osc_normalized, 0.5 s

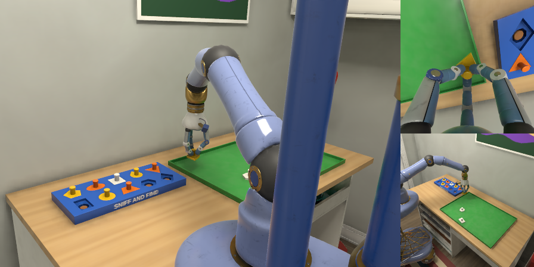R 606 -273 88, 1 -1 -100, 76 65 0, 10, tips 0 -13 146, 11 6 146, -12 7 146. Base. Camera -253 523 553, 68 -66 -32, -68 -73 5

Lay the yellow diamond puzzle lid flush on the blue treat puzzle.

[-0.027, 0.487, 0.019, -0.007, 0.005, 0.522, 1.00, 0.000, 0.000, 0.000, 0.000, 0.000, 0.000, 0.000, 0.000, 0.000, 0.000, 0.000, 0.000]
